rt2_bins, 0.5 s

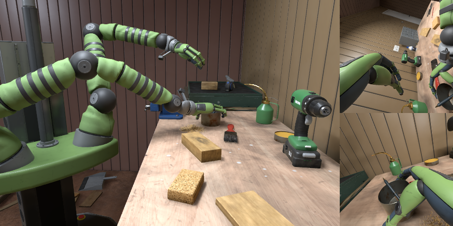R 385 626 39, -27 78 -57, 86 46 22, 112, tips 15 -24 142, 23 103 144, 6 103 144. L 333 603 281, 62 44 -65, -77 51 -38, 19, tips 14 -24 147, 23 -58 144, 6 -58 144. Camera 1052 -286 335, -70 67 -24, 69 72 0

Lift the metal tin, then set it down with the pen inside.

0 130 123 132 128 128 128 11 128 131 130 128 127 128 128 127 128 128 128 128 128 128 128 213 128 128 128 128 128 128 128 128 128
